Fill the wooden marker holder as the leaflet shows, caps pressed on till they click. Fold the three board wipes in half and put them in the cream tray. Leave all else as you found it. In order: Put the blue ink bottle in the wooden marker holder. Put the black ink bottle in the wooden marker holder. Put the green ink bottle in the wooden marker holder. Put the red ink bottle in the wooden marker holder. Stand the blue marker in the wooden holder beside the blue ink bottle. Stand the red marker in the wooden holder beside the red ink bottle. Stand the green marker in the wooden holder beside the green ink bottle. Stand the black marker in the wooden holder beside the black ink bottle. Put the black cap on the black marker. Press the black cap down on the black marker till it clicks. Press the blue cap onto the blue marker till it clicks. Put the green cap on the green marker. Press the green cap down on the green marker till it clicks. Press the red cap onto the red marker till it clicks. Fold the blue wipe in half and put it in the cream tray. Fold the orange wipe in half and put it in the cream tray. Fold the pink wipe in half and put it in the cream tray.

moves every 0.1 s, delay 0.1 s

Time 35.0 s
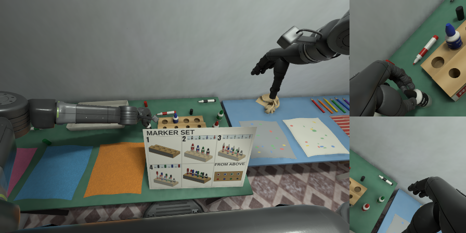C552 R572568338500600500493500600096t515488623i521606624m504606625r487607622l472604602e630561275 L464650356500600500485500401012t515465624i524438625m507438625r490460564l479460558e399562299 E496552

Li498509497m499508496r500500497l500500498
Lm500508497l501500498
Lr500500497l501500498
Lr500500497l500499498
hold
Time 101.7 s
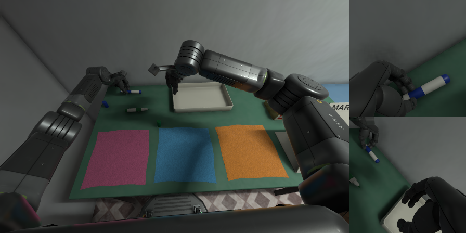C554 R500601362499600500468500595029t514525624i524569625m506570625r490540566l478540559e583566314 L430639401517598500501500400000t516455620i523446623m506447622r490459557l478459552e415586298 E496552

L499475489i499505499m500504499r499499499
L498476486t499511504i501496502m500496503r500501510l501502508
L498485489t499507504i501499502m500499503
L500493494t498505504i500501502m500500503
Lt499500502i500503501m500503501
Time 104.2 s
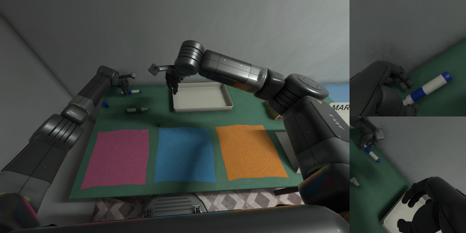C554 R500601362499600500468500595029t514525624i524569625m506570625r490540566l478540559e583566314 L430641401500600504514504401033t515477624i524429626m506429625r490460566l479461559e417589298 E496552

hold
L500499499
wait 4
L501499499
hold
L501500499
L500500499
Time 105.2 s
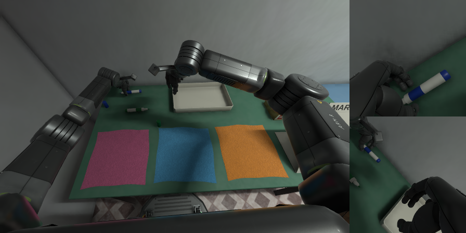C554 R500601362499600500468500595029t514525624i524569625m506570625r490540566l478540559e583566314 L430642401500600504514504401033t515477624i524429626m506429625r490460566l479461559e417589298 E496552

L500500499
L500500499
L501500499
L501500499
hold
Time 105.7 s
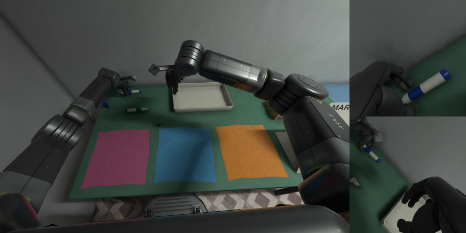C554 R500601362499600500468500595029t514525624i524569625m506570625r490540566l478540559e583566314 L430643401500600504514504401033t515477624i524429626m506429625r490460566l479461559e418589298 E496552

hold
Lt500495500i500505500m500504500
Lt500494500i500506500m500505500
Lt500493500i500506500m500505500
Lt500494500i500506500m500505500
Lt500495500i500506500m500505500
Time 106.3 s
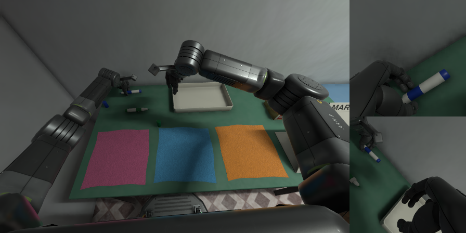C554 R500601362499600500468500595029t514525624i524569625m506570625r490540566l478540559e583566314 L430643401500600504514504401023t515472625i524435626m506434625r490460566l479461559e418589298 E496552

L500499499t500495500i500506500m500505500
Lt500494500i500506500m500505500
Lt500499499i500501499m500505500
L500500499t500496499i499503499m500501500
Lt501490497i499506498m500503498r500500499l500500499
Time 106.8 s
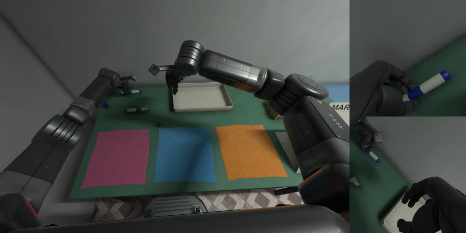C554 R500601362499600500468500595029t514525624i524569625m506570625r490540566l478540559e583566314 L430643401500600504514504401016t515470625i524440626m506439626r490460566l479461559e418589298 E496552

Lt501484496i498508498m500505497r500500497l500500497
Lt502482495i498509498m500506497
Li498509497r500500497
L500500499m499506497r500500497l501499498
Ll501499498
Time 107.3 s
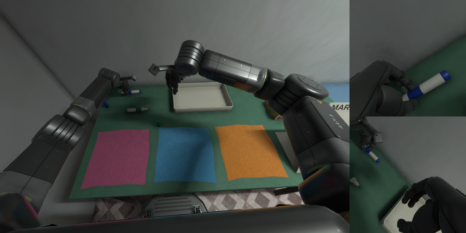C554 R500601362499600500468500595029t514525624i524569625m506570625r490540566l478540559e583566314 L430643401500600504514504401014t515469625i524441626m506440625r491460562l479460556e418589298 E496552

Lr499500497l500499498
hold
Lr500500497l500500498
hold
Lr500499497l500499498
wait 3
Lt501483495r500499499l500500499
hold
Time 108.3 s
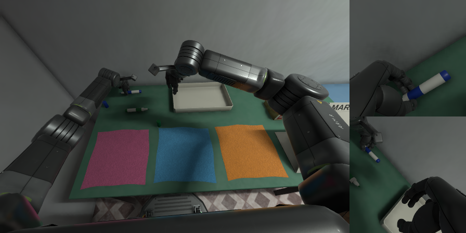C554 R500601362499600500468500595029t514525624i524569625m506570625r490540566l478540559e583566314 L430643401500600504514504401014t515469625i524441626m506440625r490458556l478458551e418589298 E496552

hold
L500498499
hold
L500496499
L500493499
L500490499
L501489499
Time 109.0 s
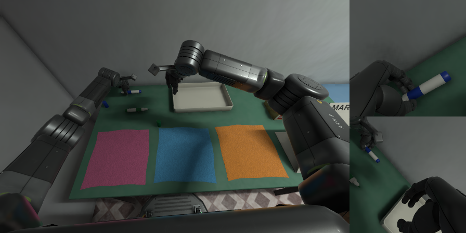C554 R500601362499600500468500595029t514525624i524569625m506570625r490540566l478540559e583566314 L430642401500600504514504401013t514468625i524441626m506439625r490458556l478458551e417589298 E496552

L501491499
L501492499
L501494499
L501495499
hold
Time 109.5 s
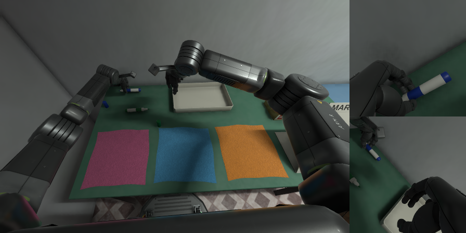C554 R500601362499600500468500595029t514525624i524569625m506570625r490540566l478540559e583566314 L430639401500600504514504401013t514468625i524441626m506439625r490458556l478458551e416588298 E496552

hold
hold
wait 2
L500496498
L500492498
L500487497t503484495r500499500
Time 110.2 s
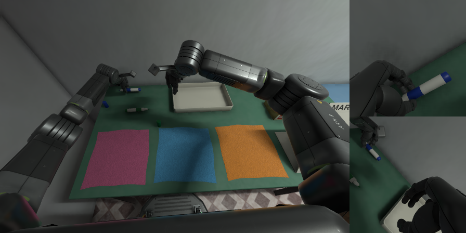C554 R500601362499600500468500595029t514525624i524569625m506570625r490540566l478540559e583566314 L430638401500600504514504401013t514468625i524441626m506439625r490458556l478458551e416588298 E496552

L500482496
L498479494
L494478492500501500500
L490480489
L485483486499502500500
